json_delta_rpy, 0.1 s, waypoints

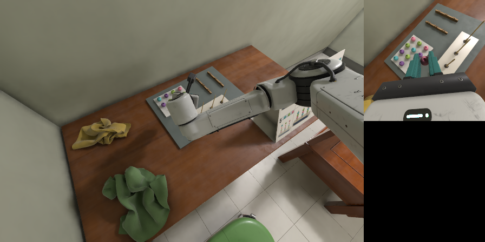R 844 -65 170, 59 -47 -66, -63 -78 0, 23. Base. Head -30 60. Camera 500 162 667, 43 -25 -87, -50 -87 0

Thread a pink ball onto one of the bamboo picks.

{"arm": {"position": {"x": -25.1, "y": -31.9, "z": 19.2}, "rotation": {"roll": -0.1, "pitch": 0.1, "yaw": 3.1}, "grip": 0.23}, "base": {"forward": -0.1, "left": 0.4, "turn_left": 0.0}, "head": {"pan": -0.2, "tilt": -0.4}}
